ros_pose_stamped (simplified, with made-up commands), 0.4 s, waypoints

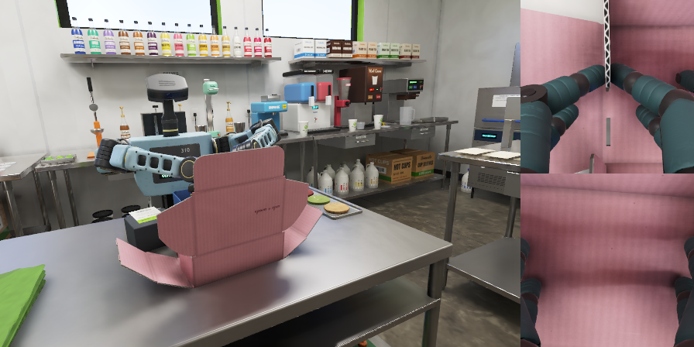R 678 -21 23, 45 5 -89, 12 -99 0, 112, tips 19 -66 131, 19 66 131, -19 66 131, -19 -66 131. L 671 119 48, 45 1 -89, 3 -100 0, 0, tips 19 7 131, 19 -7 128, -19 -32 131, -19 33 131. Base. Camera 1343 -210 390, -88 41 -24, 43 90 -5
right_pose: {position: {x: 0.6784, y: -0.0214, z: 0.0230}, orientation: {x: -0.971, y: -0.060, z: -0.231, w: 0.013}}
right_gripper: {position: 0.1117}
right_thumb: {thumb_x: 0.0188, thumb_y: -0.0662, thumb_z: 0.1311}
right_index: {index_x: 0.0186, index_y: 0.0661, index_z: 0.1314}
right_middle: {middle_x: -0.0186, middle_y: 0.0664, middle_z: 0.1310}
right_ring: {ring_x: -0.0186, ring_y: -0.0658, ring_z: 0.1306}
left_pose: {position: {x: 0.6707, y: 0.1190, z: 0.0477}, orientation: {x: -0.972, y: -0.017, z: -0.232, w: 0.003}}
left_gripper: {position: 0.0000}
left_thumb: {thumb_x: 0.0191, thumb_y: 0.0069, thumb_z: 0.1308}
left_index: {index_x: 0.0186, index_y: -0.0070, index_z: 0.1281}
left_middle: {middle_x: -0.0186, middle_y: -0.0323, middle_z: 0.1308}
left_ring: {ring_x: -0.0186, ring_y: 0.0328, ring_z: 0.1312}
base: {forward: 0.0000, left: 0.0000, turn_left: 0.000}

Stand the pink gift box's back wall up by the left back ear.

right_pose: {position: {x: 0.6797, y: -0.0229, z: 0.0148}, orientation: {x: -0.970, y: -0.064, z: -0.233, w: -0.003}}
right_thumb: {thumb_x: 0.0188, thumb_y: -0.0657, thumb_z: 0.1309}
right_middle: {middle_x: -0.0186, middle_y: 0.0642, middle_z: 0.1319}
right_ring: {ring_x: -0.0186, ring_y: -0.0491, ring_z: 0.1351}
left_pose: {position: {x: 0.6671, y: 0.1186, z: 0.0411}, orientation: {x: -0.976, y: -0.017, z: -0.216, w: 0.001}}
left_thumb: {thumb_x: 0.0186, thumb_y: -0.0023, thumb_z: 0.1267}
left_index: {index_x: 0.0186, index_y: 0.0050, index_z: 0.1217}
left_middle: {middle_x: -0.0186, middle_y: -0.0327, middle_z: 0.1308}
left_ring: {ring_x: -0.0186, ring_y: 0.0335, ring_z: 0.1308}
base: {forward: 0.0000, left: 0.0000, turn_left: -0.001}
